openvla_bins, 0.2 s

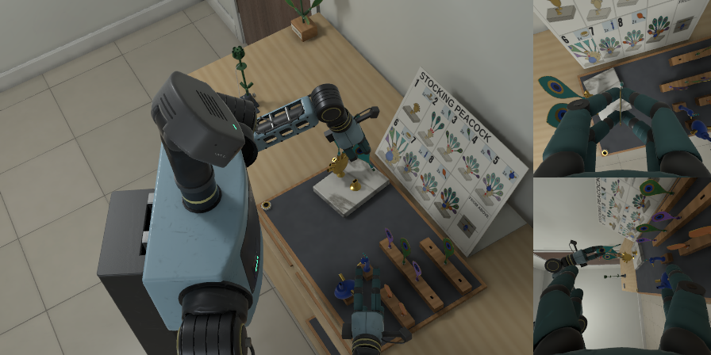R 228 254 1619, 15 -66 74, 17 75 63, 112, tips 19 -66 131, 19 66 131, -19 66 131, -19 -66 131. L 232 -68 1827, 43 45 78, 23 78 -58, 0, tips 18 4 131, 19 -8 131, -19 -7 131, -19 5 131. Base. Camera 1669, -14 -61 -78

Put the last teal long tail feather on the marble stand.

128 128 128 128 128 128 255 128 128 128 128 128 128 128 128 128 128 128 128 102 118 139 123 117 102 0 128 128 128 128 128 128 128 128 128 128 128 128 128 128 128
